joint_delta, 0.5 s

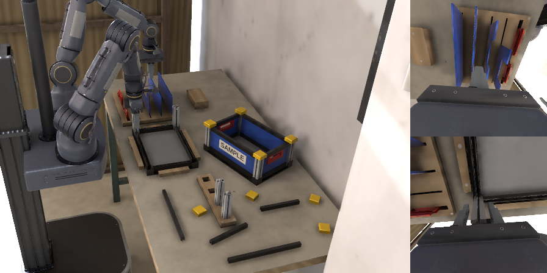R joints -38 45 8 113 -32 41 73, 319 52 49, 1 0 -100, -2 -100 0, 45. L joints -10 20 -17 102 -17 57 -87, 440 279 146, 0 0 -100, -100 0 0, 0. Torso joints 503. Base. Camera 6 -1636 1086, 29 79 -54, 95 -32 4

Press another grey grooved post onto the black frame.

R526388559470555642446500 L500501500500500500500501 B500500500
